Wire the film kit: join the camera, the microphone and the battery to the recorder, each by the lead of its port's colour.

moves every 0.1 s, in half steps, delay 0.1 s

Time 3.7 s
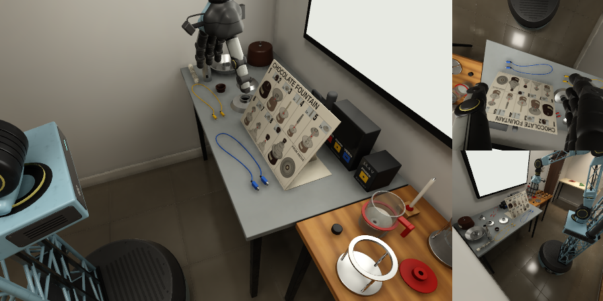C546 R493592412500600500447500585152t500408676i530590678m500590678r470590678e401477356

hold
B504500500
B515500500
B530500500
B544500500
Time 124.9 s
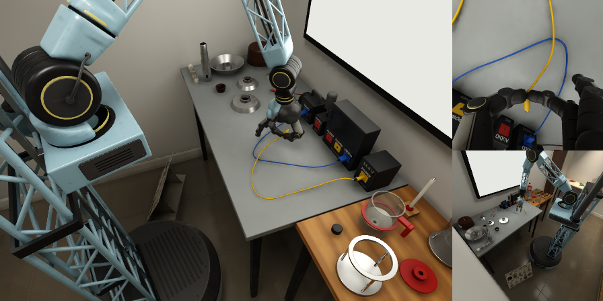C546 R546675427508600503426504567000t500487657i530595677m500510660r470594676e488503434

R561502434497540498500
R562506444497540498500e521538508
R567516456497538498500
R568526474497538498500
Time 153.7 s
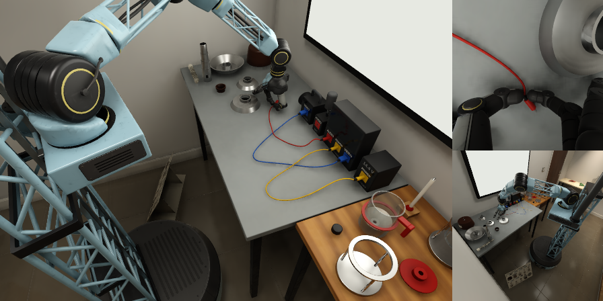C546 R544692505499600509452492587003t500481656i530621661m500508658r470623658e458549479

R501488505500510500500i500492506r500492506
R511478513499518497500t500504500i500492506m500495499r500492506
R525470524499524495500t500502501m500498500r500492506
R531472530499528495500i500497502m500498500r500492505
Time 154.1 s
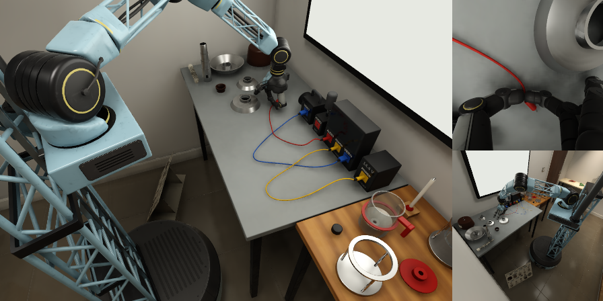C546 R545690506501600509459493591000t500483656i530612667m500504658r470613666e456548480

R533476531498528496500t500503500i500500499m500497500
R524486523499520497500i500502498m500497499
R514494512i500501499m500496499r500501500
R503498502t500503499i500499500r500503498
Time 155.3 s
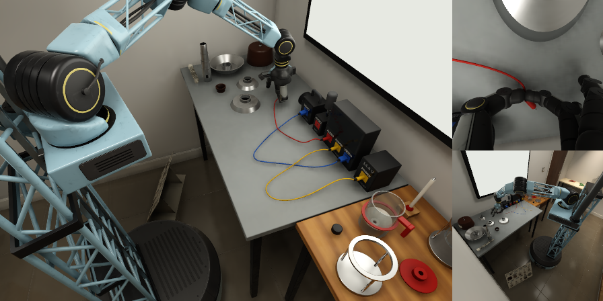C546 R552688513505600507491494599000t500484658i530603672m500504660r470603672e455556482

R505516507502532501500i500504498r500504498
R505522503502524501500i500505497r500505497
R503524502500516500500
R502514501500508500500t500502498i500507496m500500498r500507496
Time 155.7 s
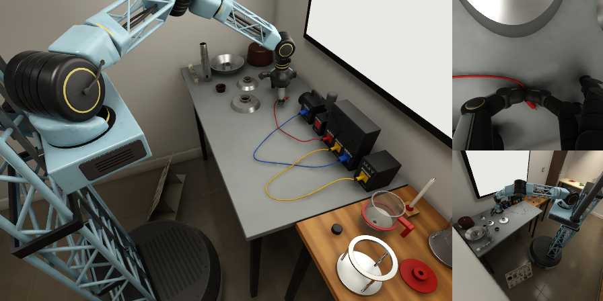C546 R553691514506600507511493599000t500484658i530607670m500504660r470607670e456560482

Rt500497499i500509494m500509500r500512491
R500506500t500494500i500514489m500515500r500514489
Rt500493501i500512490m500515501r500511491
Rt500493502
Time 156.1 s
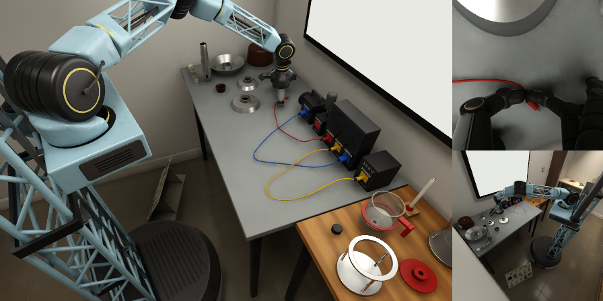C546 R553692514506600506513493599008t500482656i530619662m500514659r470620661e456561482

Rt500494502
Rt500494502i500501499m500501500
R500502500500496500500
R500496500500484500500
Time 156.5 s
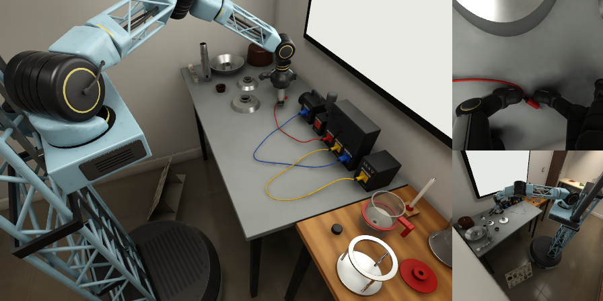C546 R553692514506600506512493599019t500478657i530624657m500520660r470625657e456561482

R501488498500470500500t500496503
R501480498499462497500
R502476501499460497500t500503500m500499500
R501478505499460497500t500504498i500499501m500497499r500499501
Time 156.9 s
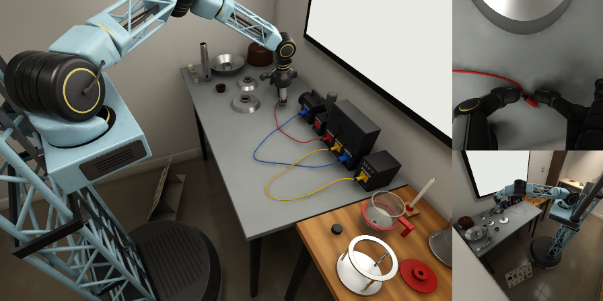C546 R553689514506600507489494599022t500475659i530624657m500520660r470624657e456557482

R507480504498460499500t500504499i500501500m500499500r500500499
R507482504498460499500t500503499i500500501m500498499r500499500
R509480505499460497500t500504498i500494505m500494497r500495504e515480490
R509480508499462497500t500499500i500499501m500499500r500501499e515482490
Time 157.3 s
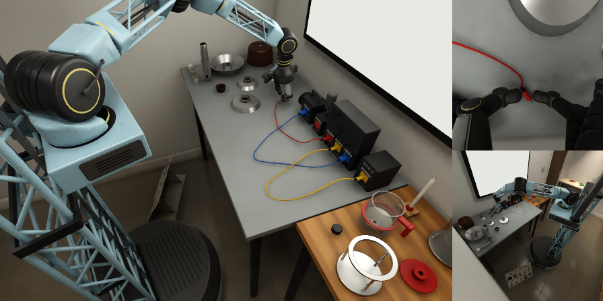C546 R555685516505600508461495592015t500479658i530623658m500517659r470623658e458554480

R511480509499462497500t500500501i500502498m500502501r500502499
R510484510499462497500t500499501i500505496
R509484508501464498500i500505496
R507488504501476498500i500503497
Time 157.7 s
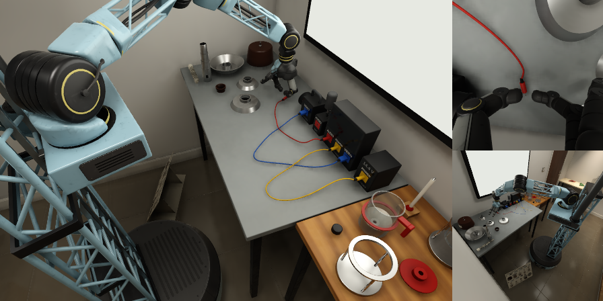C546 R556682517505600508441496580016t500479658i530623659m500518660r470625657e461552478

Ri500501499
Ri500501498
hold
Ri500503497
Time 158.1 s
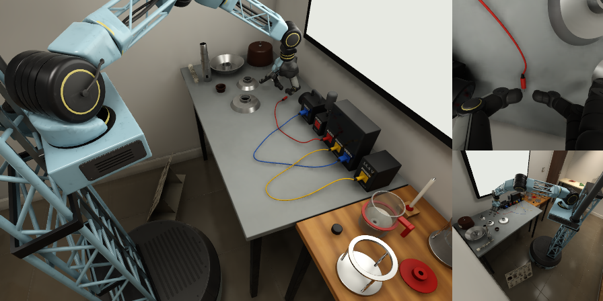C546 R557681518504600509435496576017t500479658i530622659m500519660r470625657e461551478

R498510492i500505496
R493528480499502502500
R492544474499504502500i500504497
R494548478i500501499
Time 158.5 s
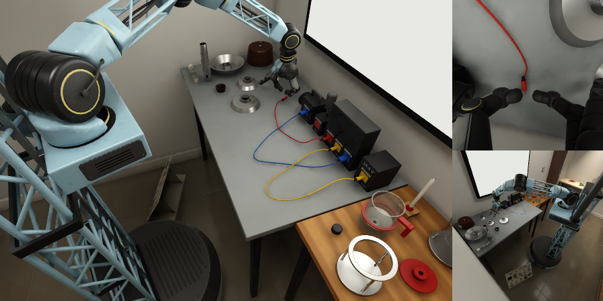C546 R556685515504600508436496576017t500479658i530625657m500519660r470625657e462553478

R496544486
R499534495
R500522500
hold
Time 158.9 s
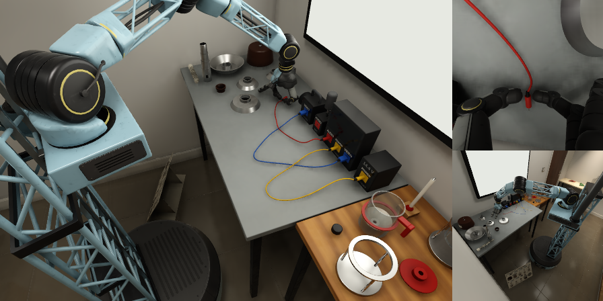C546 R556692513504600508436496577016t500479657i530623658m500519660r470625657e463557478

hold
Rt500502501m500497500
Rt500503501m500496500
hold
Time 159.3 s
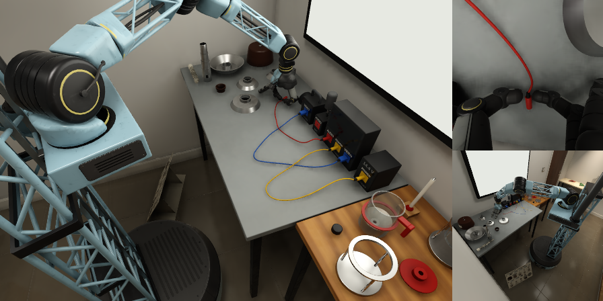C546 R556692513504600508436497577013t500481656i530623658m500517659r470625657e463557478

Rt500503502m500496501
Rm500496501
Rt500502502m500496501
Rt500503501m500495500
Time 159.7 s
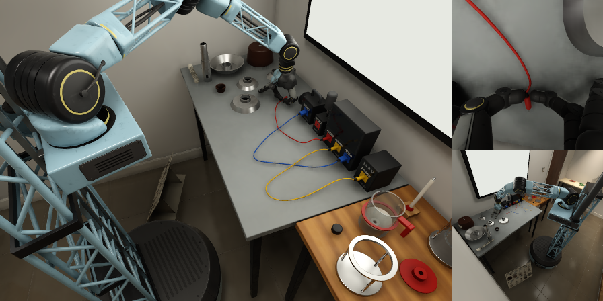C546 R556692513504600508436496577006t500484657i530623658m500513660r470625657e463557478

Rt500499500i500501499m500498499
Rt500502498i500499501m500494496r500497503
Rt500506497i500495504m500488493r500493506
R498500499t500508497i500491507m500487493r500493506
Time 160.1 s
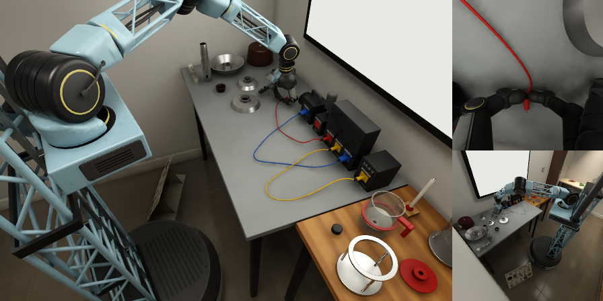C546 R556693513504600508436496577001t500485656i530620661m500509658r470621661e463557478

R498490499i500491507r500492506
R500476500i500492506r500492506
R500462500i500492506m500490495r500492506
R500454500t500504499i500492505m500494497r500492505
